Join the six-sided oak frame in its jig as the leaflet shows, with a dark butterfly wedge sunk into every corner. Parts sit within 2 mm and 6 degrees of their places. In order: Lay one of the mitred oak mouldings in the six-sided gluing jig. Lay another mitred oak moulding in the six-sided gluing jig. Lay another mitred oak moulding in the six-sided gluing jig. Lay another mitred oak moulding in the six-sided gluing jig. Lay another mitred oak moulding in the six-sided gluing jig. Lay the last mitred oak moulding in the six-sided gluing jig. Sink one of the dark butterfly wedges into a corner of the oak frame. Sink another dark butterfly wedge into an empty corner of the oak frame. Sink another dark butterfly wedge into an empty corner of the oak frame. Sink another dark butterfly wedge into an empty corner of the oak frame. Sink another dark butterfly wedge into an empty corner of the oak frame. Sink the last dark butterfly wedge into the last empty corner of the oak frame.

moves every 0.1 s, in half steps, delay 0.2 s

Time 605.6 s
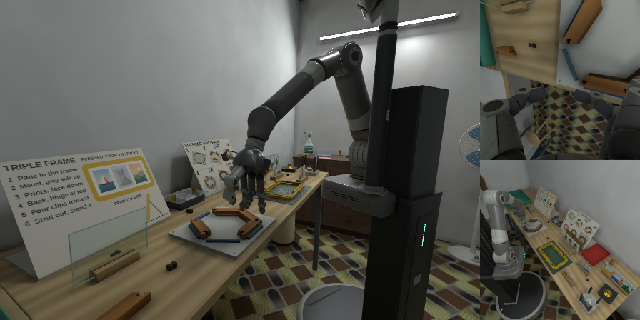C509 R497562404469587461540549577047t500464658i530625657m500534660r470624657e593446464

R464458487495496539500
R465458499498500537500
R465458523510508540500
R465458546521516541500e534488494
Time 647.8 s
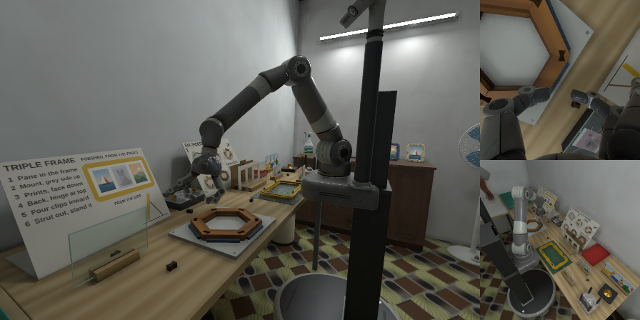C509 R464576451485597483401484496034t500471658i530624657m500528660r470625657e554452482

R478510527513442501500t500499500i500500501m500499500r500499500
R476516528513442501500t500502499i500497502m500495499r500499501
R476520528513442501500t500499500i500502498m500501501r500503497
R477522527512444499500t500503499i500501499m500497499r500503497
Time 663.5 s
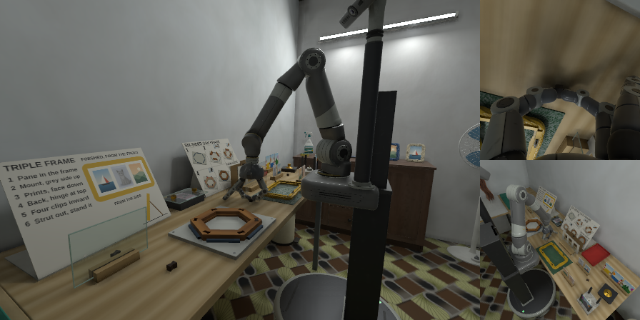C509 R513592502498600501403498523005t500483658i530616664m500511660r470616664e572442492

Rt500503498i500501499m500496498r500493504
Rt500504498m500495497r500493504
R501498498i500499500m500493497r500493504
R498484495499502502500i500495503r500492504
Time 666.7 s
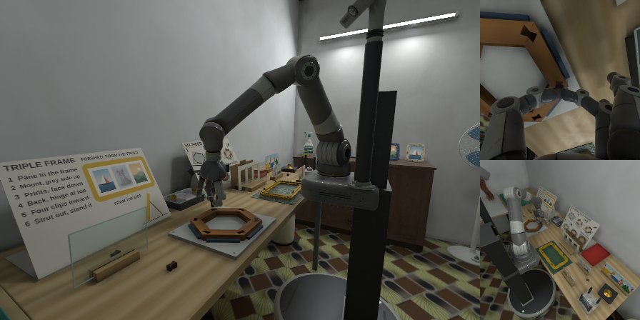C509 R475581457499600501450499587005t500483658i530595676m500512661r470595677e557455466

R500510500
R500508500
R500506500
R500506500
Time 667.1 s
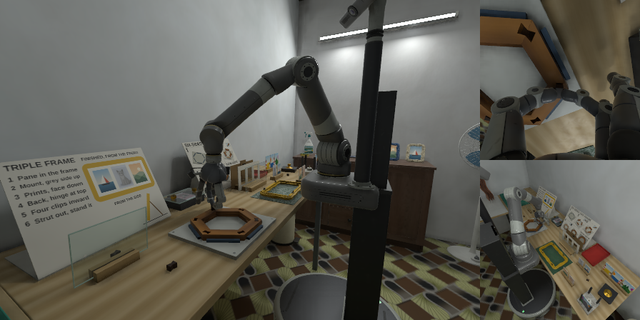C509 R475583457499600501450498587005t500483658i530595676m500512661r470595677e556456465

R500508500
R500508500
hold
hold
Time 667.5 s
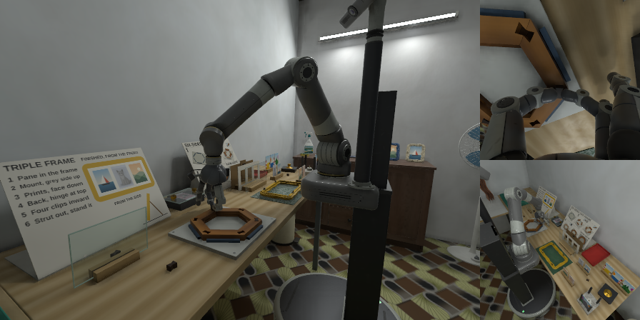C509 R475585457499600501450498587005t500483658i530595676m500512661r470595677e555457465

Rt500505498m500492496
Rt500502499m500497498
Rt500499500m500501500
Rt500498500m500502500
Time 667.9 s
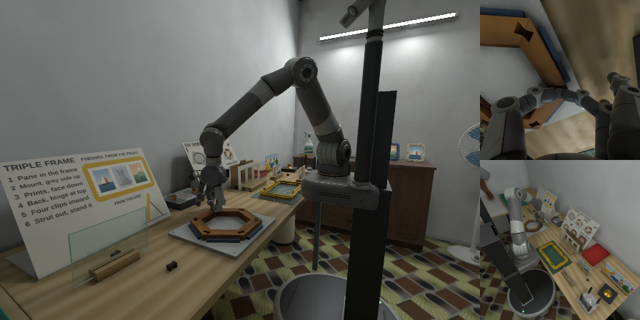C509 R475585457499600501450498587005t500483658i530595676m500512661r470595677e555457465

Rt500496500m500504500
hold
Rt500497500
Rt500498500
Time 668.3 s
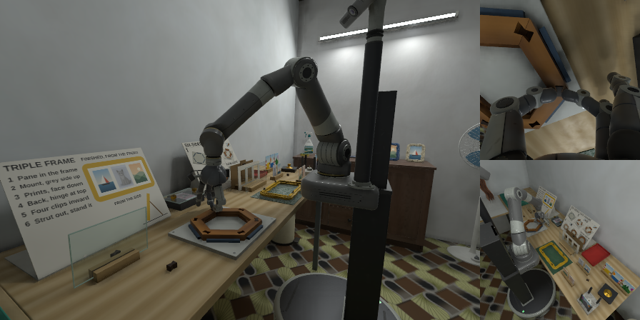C509 R475585457499600501450498587010t500481658i530595676m500514661r470595677e555457465

Rt500496500i500502499m500503500r500502499
Rt500498500i500515492m500503500r500516491
R500498500t500501500i500522487r500520488
R500494500t500501500i500522486r500519488
R500488500t500501500i500514490r500514490
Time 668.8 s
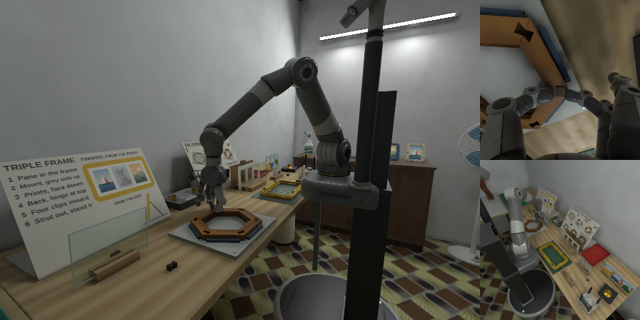C509 R475585457499600501450498587017t500478658i530599674m500517661r470599674e555457465

R503488499i500508493r500510492
R504488495i500505496r500507494
R507492490i500503497
R508498488i500505496
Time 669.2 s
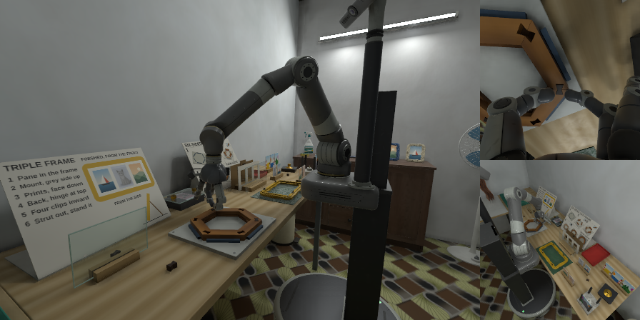C509 R475583457499600501450498587016t500479658i530622660m500518661r470620661e556456465

R507504490r500502499
R506508492i500503497
R504510495
R501512498
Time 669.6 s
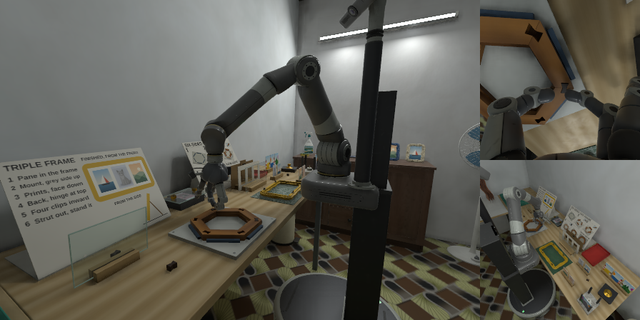C509 R477583455499600501450498587016t500479658i530624658m500518661r470625657e557456465

R499512502
R499510502
hold
R501506498
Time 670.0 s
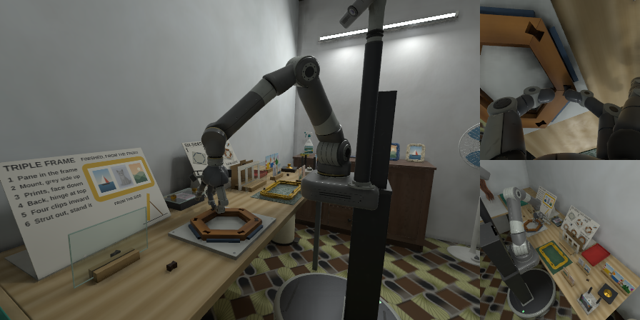C509 R477585454499600502450498587016t500479658i530625657m500518660r470625657e556457464

Rm500502502
hold
R501502498m500503502
R503488504498502504500m500503503
R502470510497504507500t500497500m500507503
R506454520492506516500t500496500m500505501
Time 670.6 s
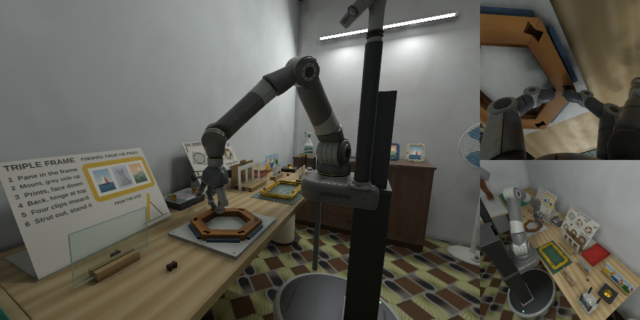C509 R477585454499600502451498587016t500479658i530625657m500518659r470625657e556457464

R507450532486510525500m500503499
R512446545482514534500
R514442555479518541500m500500499
R517438568477522544500
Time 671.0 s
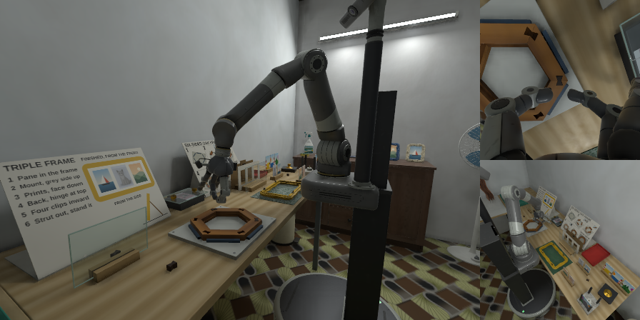C509 R478576459484599494456498590025t500476658i530625657m500523661r470625657e565449471

R516438578478524543500
R517436590479528536500
R519436600483530527500
R521442605486532516500
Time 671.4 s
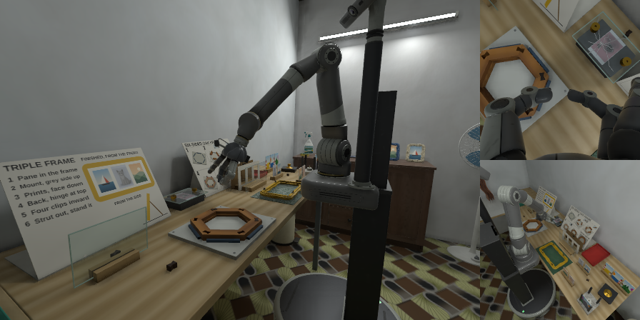C509 R481562475452586484473502596025t500475658i530625657m500523660r470625657e586438491

R522448608489532504500
R523454610492532494500
R528462610493534488500
R534470611495536487500
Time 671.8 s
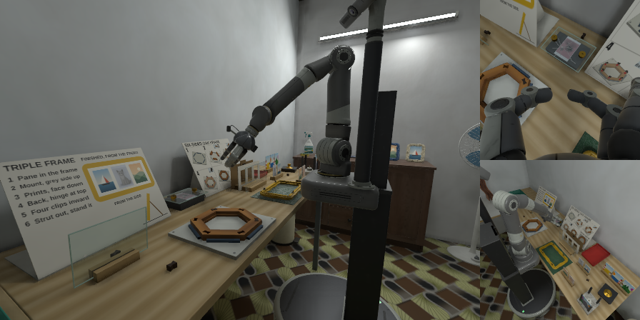C509 R486549498440579489496511599025t500475658i530625657m500523660r470625657e606437504

R542478613497538488500
R549484611501540489500
R552486611504542491500e528504482
R555490608507542490500e523504480
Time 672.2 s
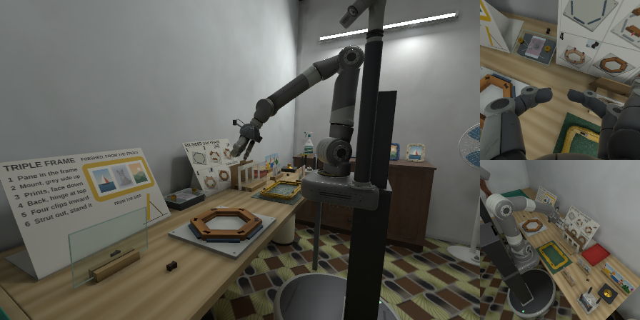C509 R494542523445584501524515596025t500475658i530625657m500523660r470625657e616437503

R561494606509542491500e515502474
R563496605511542492500e505500469
R564498603511542492500e498498472
R567502602511544492500e490498475
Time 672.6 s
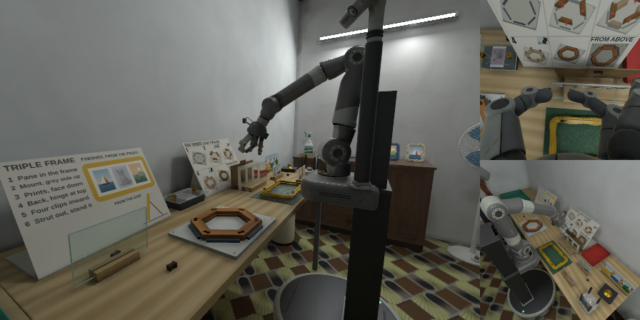C509 R508540546452586520553510584025t500475658i530625657m500523660r470625657e623438499

R570502601511544492500
R573504598509542491500
R575506599509542491500
R575508599508542493500
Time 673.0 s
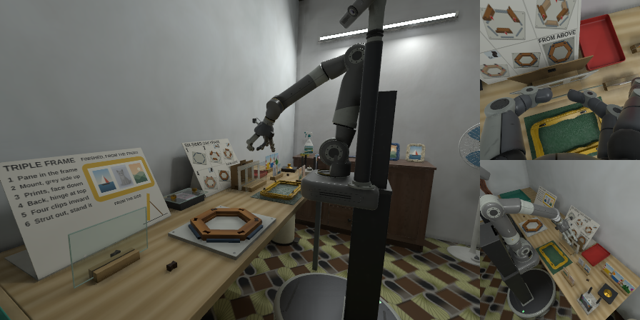C509 R523540568466586538577502564025t500475658i530625657m500523660r470625657e622438494

R578510598504540495500
R580514597504538497500
R583516596501538498500
R583520596497538501500
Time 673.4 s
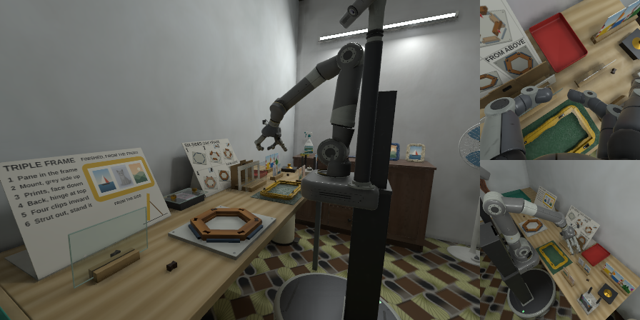C509 R540542590481586548592499539025t500475658i530625657m500523660r470625657e615437493

R585522597496536503500
R585528597494534504500
R585532593491532505500
R583540592489532506500
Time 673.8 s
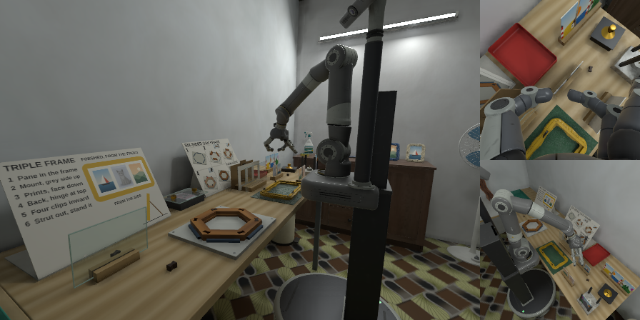C509 R559547610492587549599502513025t500475658i530625657m500523660r470625657e607436500

R582548589483532508500
R573562576476532509500
R560572561471530506500
R543576545469524505500
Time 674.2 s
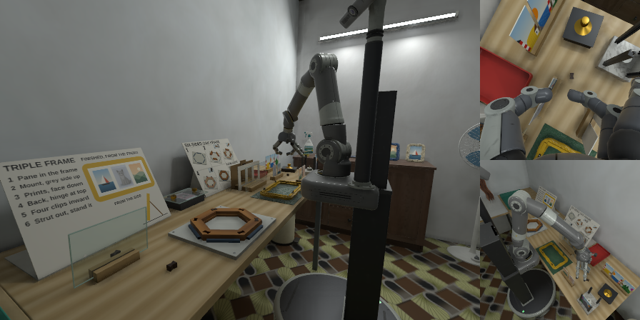C509 R577557629498592539599507488025t500475658i530625657m500523660r470625657e594439517

R527576528469520505500
R514568513471514504500
R505558504475510502500
R503546499479508501500
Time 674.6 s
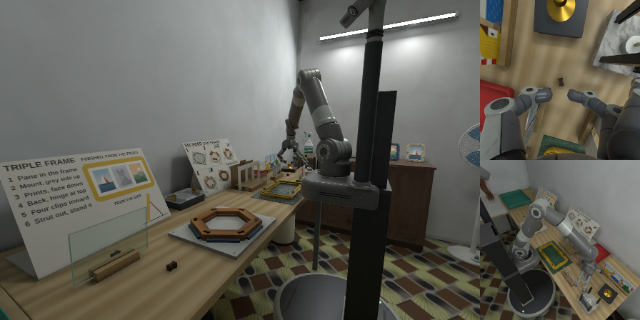C509 R585574637499599516595506468025t500475658i530625657m500523660r470625657e585449542

R499536497484504501500
R499520497491502500500
hold
hold
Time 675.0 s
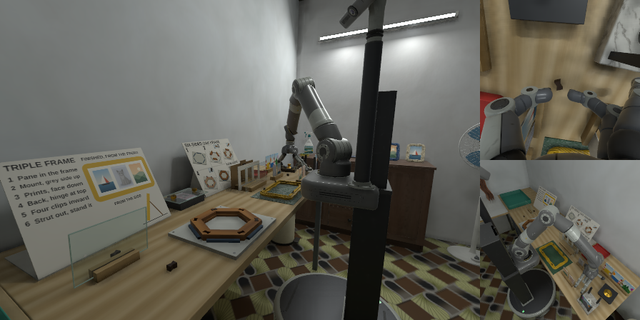C509 R585583637498600501593502463025t500475658i530625657m500523660r470625657e582457554

hold
R498510499
R497522496500498500500
R497526496
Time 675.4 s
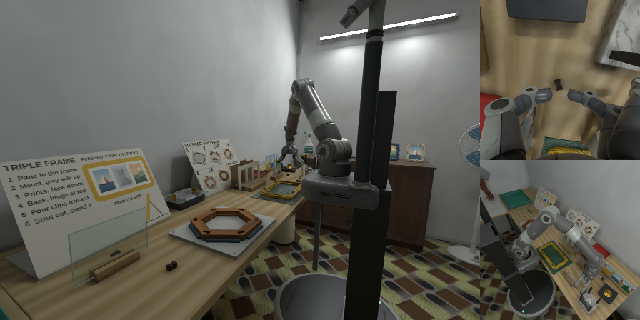C509 R585584637499600501593502463025t500475658i530625657m500523660r470625657e582458555

R499524497502498501500
R499522497
R498518499
R500514500
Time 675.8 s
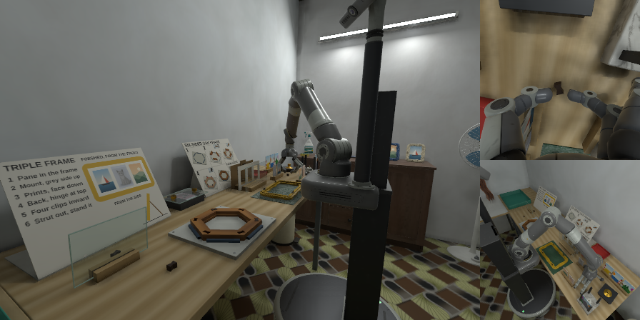C509 R585589636498600501593502464025t500475658i530625657m500523660r470625657e582459557

R500508500
R500504500
hold
hold
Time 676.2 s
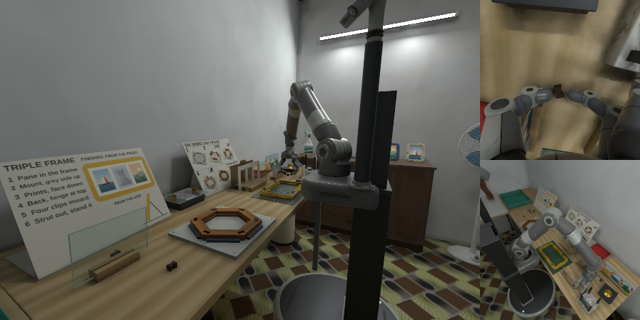C509 R585592636498600501593502464025t500475658i530625657m500523660r470625657e581461558

Rt500504500m500496500
Rt500505500m500495500
Rt500505500m500495500
Rt500504500m500495500
Rt500503500m500495500
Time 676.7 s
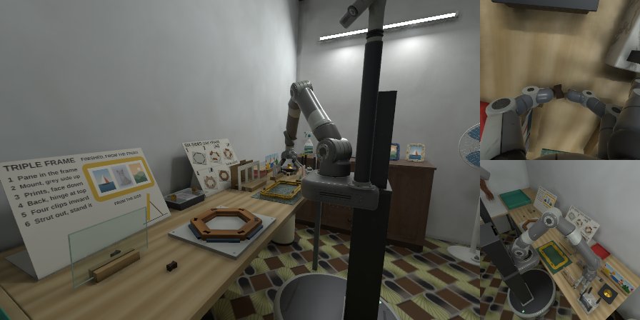C509 R585592636498600501593502464020t500477658i530625657m500520660r470625657e581461558

Rt500503500m500495500
Rt500503500m500495500
Rt500504500m500495500
Rt500504500m500495500
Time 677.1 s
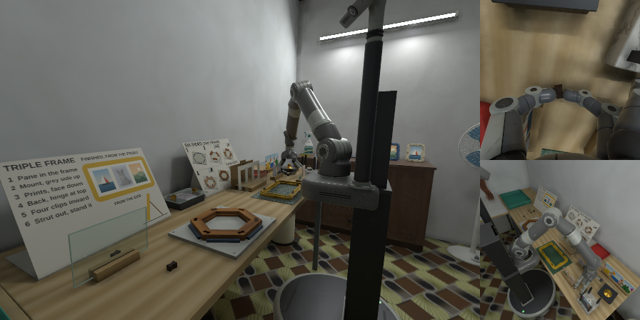C509 R585592636498600501593502464010t500481658i530625657m500515660r470625657e581461558

Rt500500499m500499499
Rt500502498i500497503m500495497r500498502
Rt500504497i500493506m500492495r500494505
Rt500505497i500493506m500491495r500491508
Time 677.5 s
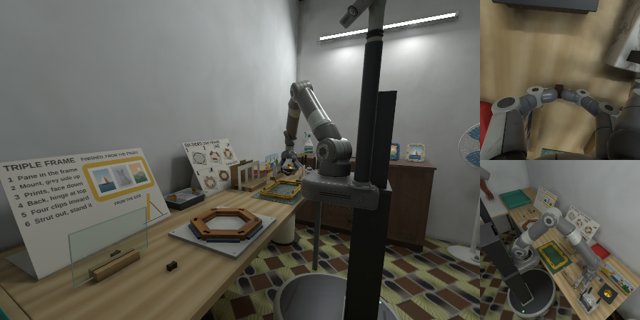C509 R585592636498600501593502464005t500483659i530625657m500512661r470625657e581461558

Rt500506497i500492506m500490495r500492507
Ri500492506r500492506
Ri500492506r500492506
R500500500i500492505r500493505
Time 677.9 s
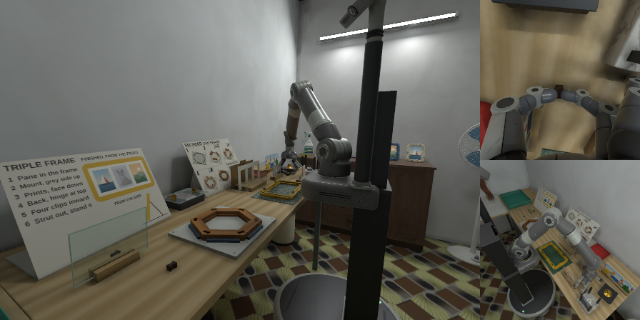C509 R585592636498600501593502464005t500483658i530618663m500511660r470617663e581461558

Ri500492505
Ri500492505e488504501
Ri500492505e472508498
Ri500492505e466512497
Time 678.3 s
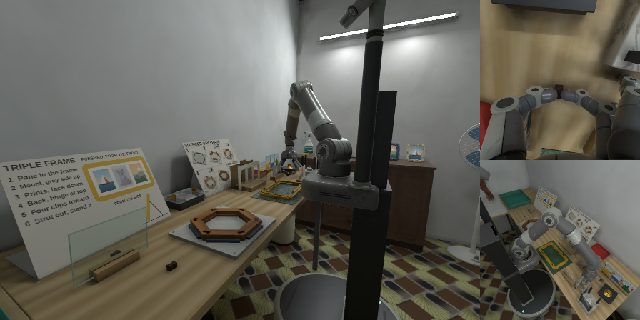C509 R585591636499600501593501464005t500483658i530610668m500511660r470611668e580461558

Ri500492505r500498501e466514497
R498504499500500504500e466514497
Re465516499
R496506500e465516499
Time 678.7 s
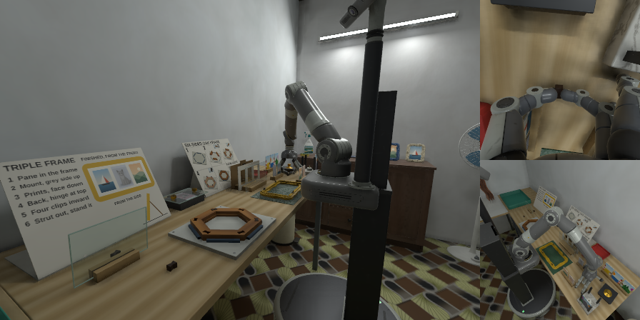C509 R585591636500600501593501464005t500483658i530607670m500511660r470609669e573463557

Re465518499
Re465520499
Re465522499
Re463524498
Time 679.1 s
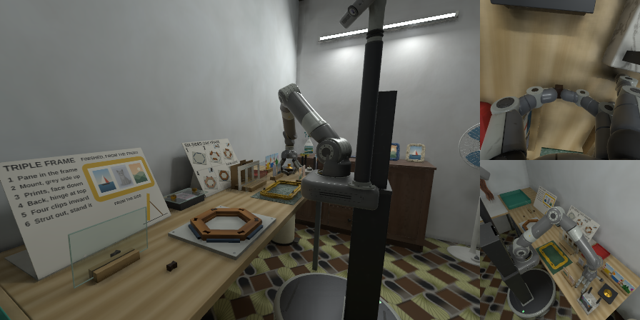C509 R585591636500600500593500464005t500483658i530606671m500511660r470607671e564467556

Re463526498
Re465528499
Re463532498
Re463534498
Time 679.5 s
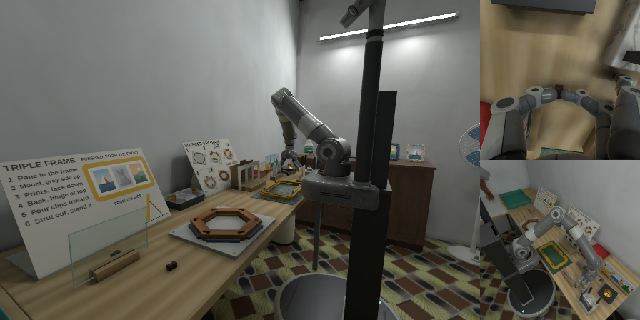C509 R585591636500600500593500464005t500483658i530606671m500511660r470607671e555473556

Re464536501
Re464540501
Re467542500
Re469544501
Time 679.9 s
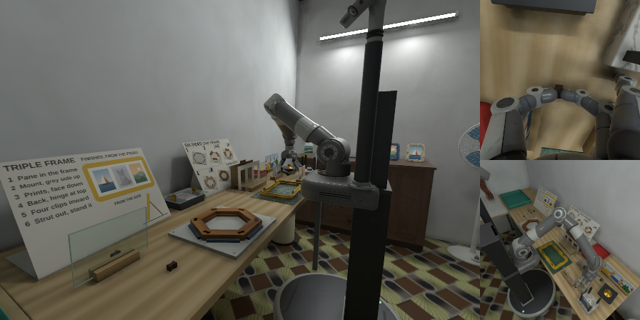C509 R585591636500600500593500464005t500483658i530606671m500511660r470607671e546481555

Re468548503
Re470550503
Re472552502
R496494500502500505500e483530499
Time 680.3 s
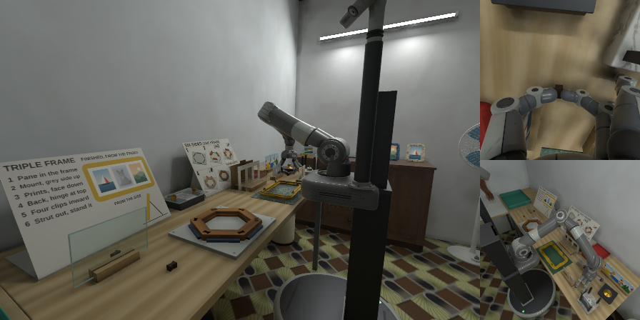C509 R585591636500600500593500464005t500483658i530606671m500511660r470607671e538491555

R496474500e496498494
R499452502505500504500
R498434504507502503500
R489416508514502504500
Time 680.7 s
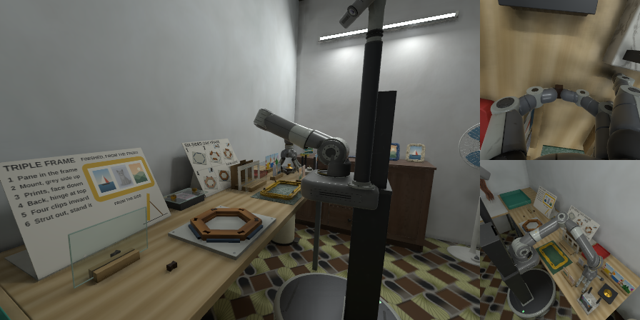C509 R584588636499600501593501465005t500483658i530601674m500511660r470604673e533498554

R483402512518502504500
R475388515528500506500
R465380519537500506500e484458426
R445386509540496508500e472472409
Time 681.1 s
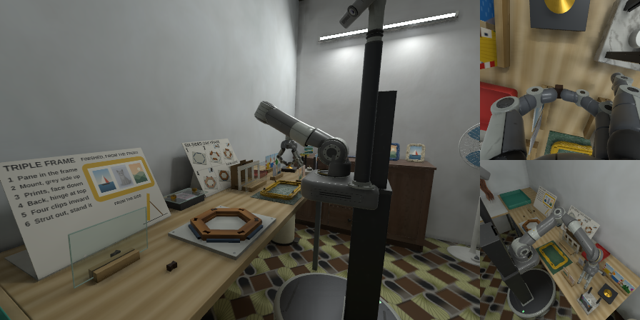C509 R583570638497599511593507464005t500483658i530601674m500511660r470603673e534488547

R420402496542490509500
R398430472529486509500
R378458445512480508500
R370476428501476507500
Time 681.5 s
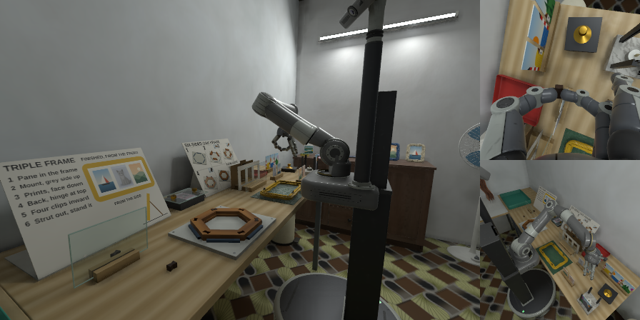C509 R570546641490591539593523472005t500483658i530601674m500511660r470603673e529480528

R373480418499476506500e489494400
R379478410499476506500e494498400
R384478404497476505500e503496400
R392478396497474505500e514494399
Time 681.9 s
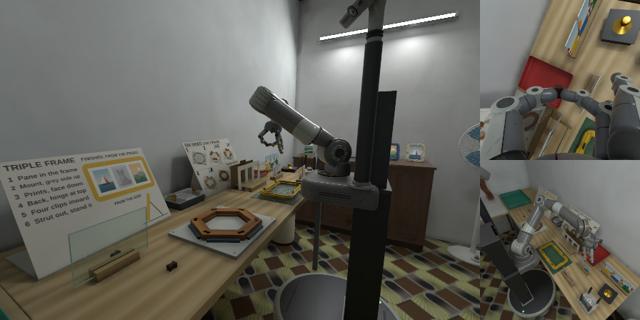C509 R543538626478588542595529488005t500483658i530601674m500511660r470603673e525478504

R399478391497474505500e521494399
R405476382497474505500e526496397
R414476378497474505500e532498398
R423478371498472504500e541502398
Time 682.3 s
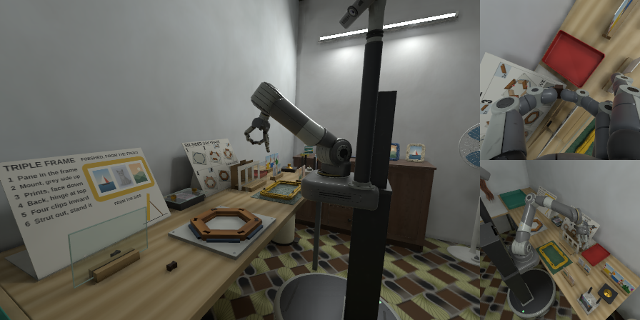C509 R519533604467587537594533506005t500483658i530601674m500511660r470603673e527478481

R430478366498472504500
R439478361498472504500
R449478359498472504500
R460478355498472504500
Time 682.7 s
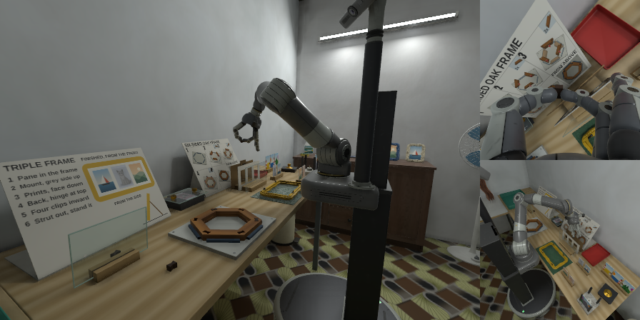C509 R501527575458586529590536524005t500483658i530601674m500511660r470603673e535479457

R468478352498472504500
R480478349499470502500
R491478350501470503500
R502478351500470504500
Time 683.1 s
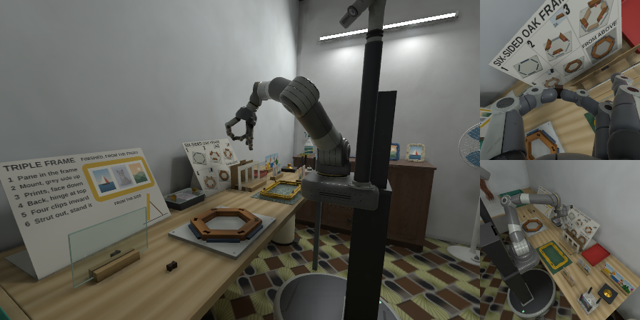C509 R491522544450584521582539542005t500483658i530601674m500511660r470603673e551482436

R511480349500470504500e591538432
R506496355498472504500e568560439
R490520361496472503500e540580448
R479540371496474500500e507604457
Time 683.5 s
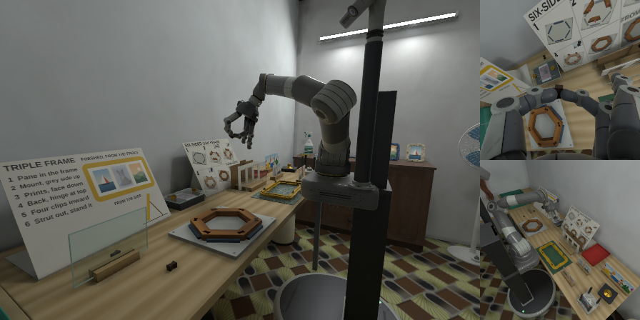C509 R491517510443582511570541559005t500483658i530601674m500511660r470603673e571490418

R477552379495476496500e491612467
R477562383494478493500e489614477
R478570386493480490500e492612485
R481574390494482489500e493612492
